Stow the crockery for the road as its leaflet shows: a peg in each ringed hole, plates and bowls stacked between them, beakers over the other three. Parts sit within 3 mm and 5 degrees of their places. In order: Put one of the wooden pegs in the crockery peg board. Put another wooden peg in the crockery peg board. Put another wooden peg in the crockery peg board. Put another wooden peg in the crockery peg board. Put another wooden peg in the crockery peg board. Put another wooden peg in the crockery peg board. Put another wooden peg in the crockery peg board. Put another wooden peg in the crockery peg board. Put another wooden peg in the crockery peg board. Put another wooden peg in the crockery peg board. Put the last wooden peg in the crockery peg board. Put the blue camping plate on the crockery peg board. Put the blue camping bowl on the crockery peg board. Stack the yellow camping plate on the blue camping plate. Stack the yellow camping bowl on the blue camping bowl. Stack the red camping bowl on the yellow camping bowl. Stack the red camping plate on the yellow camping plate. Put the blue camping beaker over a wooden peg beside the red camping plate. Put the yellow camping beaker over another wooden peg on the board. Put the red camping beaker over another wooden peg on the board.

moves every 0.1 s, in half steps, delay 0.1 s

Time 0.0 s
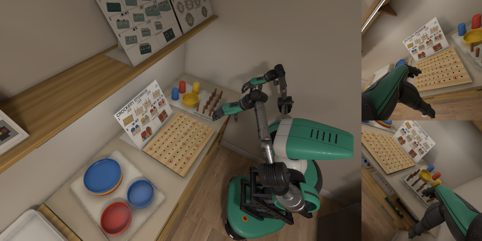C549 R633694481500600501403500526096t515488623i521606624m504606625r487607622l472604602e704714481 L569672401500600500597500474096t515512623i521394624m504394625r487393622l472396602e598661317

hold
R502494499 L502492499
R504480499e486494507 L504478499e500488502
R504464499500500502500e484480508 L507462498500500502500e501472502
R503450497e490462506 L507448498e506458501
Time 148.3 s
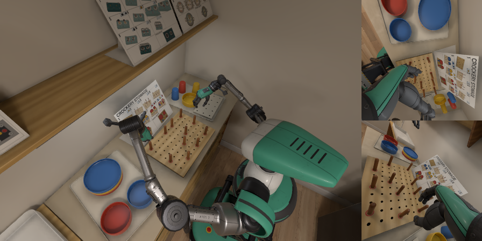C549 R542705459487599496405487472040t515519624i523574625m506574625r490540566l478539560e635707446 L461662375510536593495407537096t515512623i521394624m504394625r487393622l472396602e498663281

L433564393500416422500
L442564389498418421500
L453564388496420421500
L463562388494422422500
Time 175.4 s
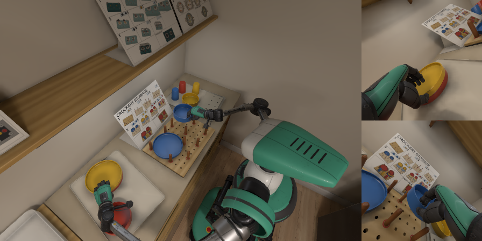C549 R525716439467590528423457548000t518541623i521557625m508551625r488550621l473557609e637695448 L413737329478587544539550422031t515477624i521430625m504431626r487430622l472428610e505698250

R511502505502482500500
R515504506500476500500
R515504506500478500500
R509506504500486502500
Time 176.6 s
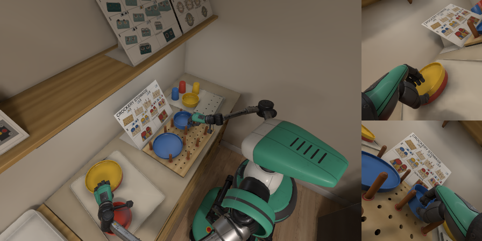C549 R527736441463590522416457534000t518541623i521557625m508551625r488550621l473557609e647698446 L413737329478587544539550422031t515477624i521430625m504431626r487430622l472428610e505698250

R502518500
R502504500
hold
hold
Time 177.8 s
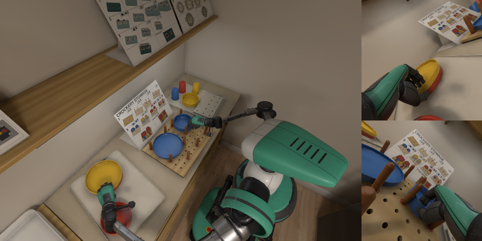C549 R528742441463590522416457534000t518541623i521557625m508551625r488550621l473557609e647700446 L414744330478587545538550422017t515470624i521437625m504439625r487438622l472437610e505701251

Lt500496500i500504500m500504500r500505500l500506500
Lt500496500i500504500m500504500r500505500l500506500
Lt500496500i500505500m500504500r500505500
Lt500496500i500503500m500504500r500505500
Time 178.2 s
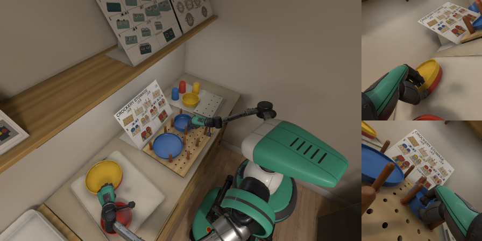C549 R528742441463590522416457534000t518541623i521557625m508551625r488550621l473557609e647700446 L414744330478587545538550422008t515466624i521441625m504444625r487444622l472444610e505701251

L500500498t499496500i500499500m500504500
L500498498t500494498i500504498m500501499r500502499l500502499
L500492498t502480492i500512495m501504497r501505498
L500484500t504468484i499520492m501508495r501507497l501502499
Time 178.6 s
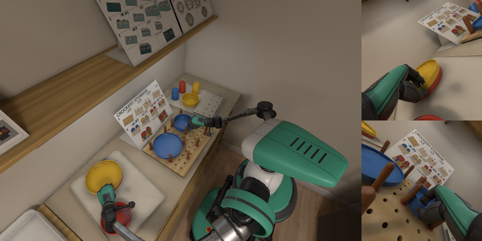C549 R528742441463590522416457534000t518541623i521557625m508551625r488550621l473557609e647700446 L414744330478587545538550422003t515463624i521443625m504447625r487447622l472447609e505701251

L500470500t505465480i499520491m501509495
L500464500t504466482r501507497
L500472500i500521490
L500486500502498500500t503469483i502522490m501509495r502507497
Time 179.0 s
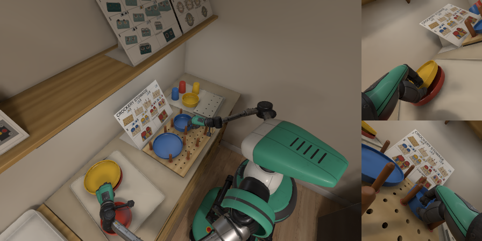C549 R528742441463590522416457534000t518541623i521557625m508551625r488550621l473557609e647700446 L414739330478587544538549422000t517459623i517444625m504448624r487449622l473449609e505699250

Lt502469483
hold
Lt501469483m500508496
Lt500469483
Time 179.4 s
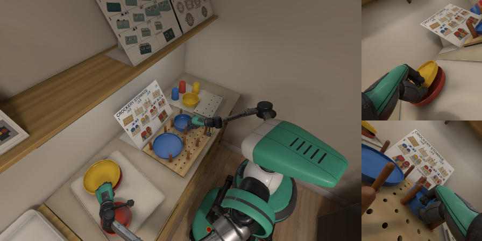C549 R527742441463590522416457534000t518541623i521557625m508551625r488550621l473557609e647700446 L414738330478587544539549422000t519459623i522444625m505449624r488450622l473449609e505698250

Lt498468482
Lt497468482
Lt496468482
Lt495467482
L500498498501500502500
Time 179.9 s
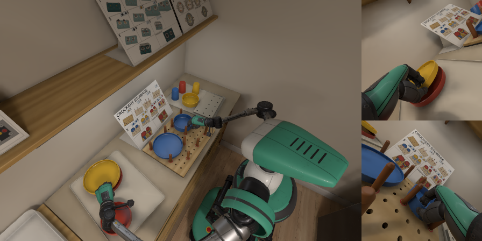C549 R527742441463590522416457534000t518541623i521557625m508551625r488550621l473557609e647700446 L414738330478587544539549422000t519459623i522444625m505449624r488450622l473449609e505698250

hold
hold
hold
Rt500515494i499491497m499494497r500498499 L518466512502506500500
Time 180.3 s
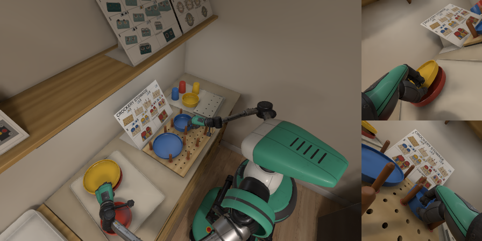C549 R527742441463590522416457534000t518541623i521557625m508551625r488550621l473557609e647700446 L414738330478587545539550422000t518460623i522444625m505449624r488449622l473449609e505698250

Rt499500500i500499500m500499500r500499500 L537438525503512503500
Rt500499500i500501500m500501500r500501500l500501500 L562436542503522503500
R502498499t499499500i501502500m500502500r500502500l500502500 L582456553501530502500
Rt499499499i500502499m500502499r500503500l500503500 L590466561503536503500
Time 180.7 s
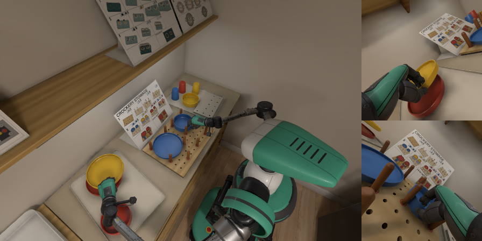C549 R527741441463590523416457534001t519539623i522559625m508552626r488551621l473558609e647700446 L421729335481586547532551420000t518460623i522444625m505449624r488449622l473449609e506695247

R500492500t499498500i500502500m500503500r500504500l500504500 L590468561503538503500
R500456502t497490501i500510500m499511500r500511500l500509500 L588468560503538503500
R501418504t496483501i500514500m498516501r500516500l500510501e503468505 L590468561503536503500
R505396515t497486501i499509500m498513500l499509500 L590466561503536503500
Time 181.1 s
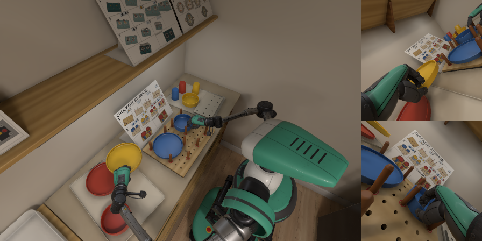C549 R527738441463590522416457534009t518536623i522563625m508556626r488556621l473563609e648699446 L440723348492586551509552415000t518460623i522444625m505449624r488449622l473449609e506694247

R507394530500502500500t498493500i499502500m497507499r500508500 L590466561503538503500e486494523
R511412558498508500500i499498500m498502499l500503500 L590466563504538501500
R514440579498514501500t500501500 L590468563504536501500
R516486596498520501500 L590468563504536501500
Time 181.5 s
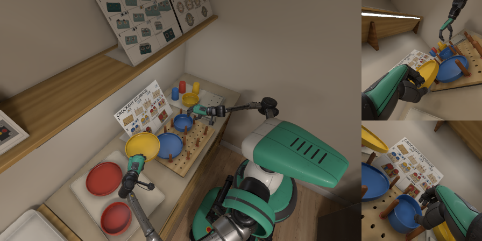C549 R529718447463590523417457536032t515523624i521571625m505569625r488570621l472572609e650691447 L460716361504585552485552416000t518460623i522444625m505449624r488449622l473449609e503693251

R516520603498524501500 L588470562503536503500
R518540605498528501500 L588480560503534503500
R518544603498530501500 L583496557504530501500
R519544601500528502500 L560528541502520500500
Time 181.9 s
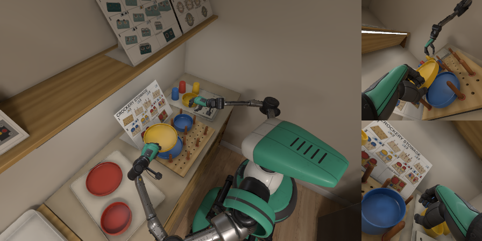C549 R532719469467590527425458550031t515524624i521570625m504569625r488570621l473573609e652691446 L479711374516585551463553423000t518460623i522444625m505449624r488449622l473449609e500694260

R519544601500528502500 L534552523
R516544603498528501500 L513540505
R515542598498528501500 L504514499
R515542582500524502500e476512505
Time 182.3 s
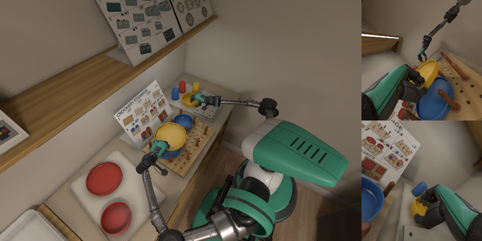C549 R536729491472591531437458565031t515524624i521570625m504569625r488570621l473573609e649694446 L488719380520585549456553427000t518460623i522444625m505449624r488449622l473449609e499697264

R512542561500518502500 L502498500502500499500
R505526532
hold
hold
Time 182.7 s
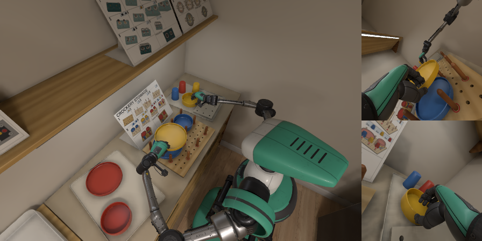C549 R538737504475591533446458573031t515524624i521570625m504569625r488570621l473573609e645696447 L488719380520585549456553427000t518460623i522444625m505449624r488449622l473449609e499698264

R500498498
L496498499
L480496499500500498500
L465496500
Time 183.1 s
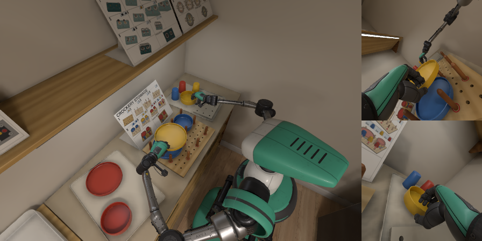C549 R538737504475591534446458573031t515524624i521570625m504569625r488570621l473573609e645696447 L487719380520584550456553427000t518460623i522444625m505449624r488449622l473449609e499698264

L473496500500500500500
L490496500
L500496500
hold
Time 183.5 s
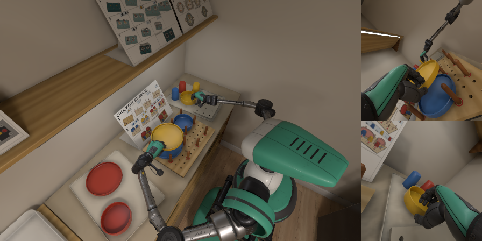C549 R538737504475591534446458573031t515524624i521570625m504569625r488570621l473573609e645696447 L482718380521585549457553427000t518460623i522444625m505449624r488449622l473449609e498697267

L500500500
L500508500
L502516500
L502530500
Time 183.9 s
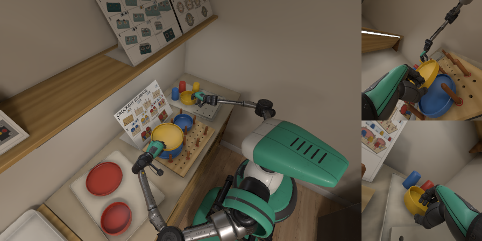C549 R538737504475591534446458573031t515524624i521570625m504569625r488570621l473573609e645696447 L482719380521585549457553427000t518460623i522444625m505449624r488449622l473449609e498698267

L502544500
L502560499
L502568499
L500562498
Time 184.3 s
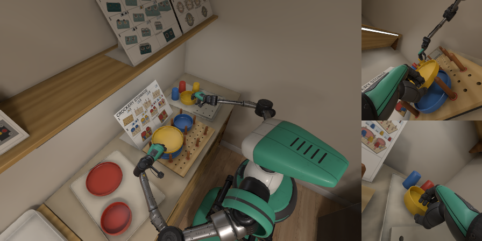C549 R538737504475591534446458573031t515524624i521570625m504569625r488570621l473573609e645696447 L483728380521585549457553427000t518460623i522444625m505449624r488449622l473449609e499701267

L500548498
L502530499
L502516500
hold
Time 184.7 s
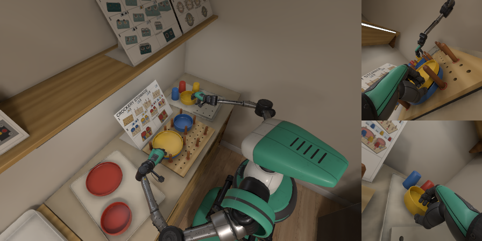C549 R538737504475591534446458573031t515524624i521570625m504569625r488570621l473573609e645696447 L483739380521585549457553427000t518460623i522444625m505449624r488448622l473449609e500706268

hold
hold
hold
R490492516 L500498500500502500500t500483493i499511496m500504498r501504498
